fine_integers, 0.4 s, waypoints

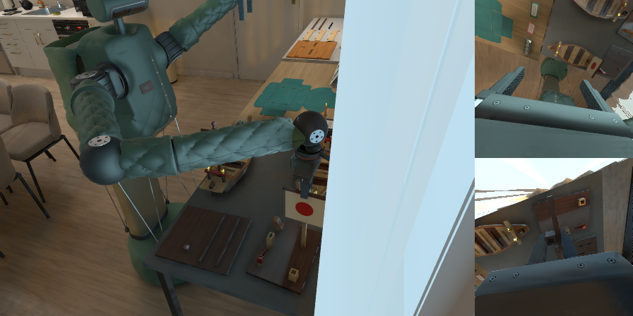R 902 -338 267, 0 0 -100, -7 -100 0, 27. L 523 196 623, 0 0 -100, 14 -99 0, 110. Camera 1043 -1044 907, -36 73 -58, 92 39 -8
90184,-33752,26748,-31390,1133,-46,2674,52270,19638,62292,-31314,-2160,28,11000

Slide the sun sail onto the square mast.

89769,-27396,31450,-31396,1000,-35,0,52331,19602,62287,-31311,-2164,33,11000
